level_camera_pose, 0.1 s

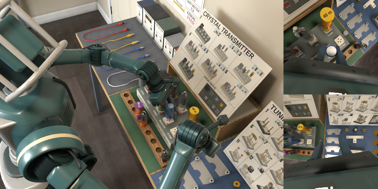R 221 808 479, 42 83 36, 64 0 -77, 48. L 122 936 713, 47 86 -23, -44 0 -90, 29. Base. Camera 1080, 0 76 65, 100 0 0
R555702370542583536564500423048 L531734428547586477456500410029 B500500500

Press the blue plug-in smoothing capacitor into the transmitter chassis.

L531734428547586478457500410001
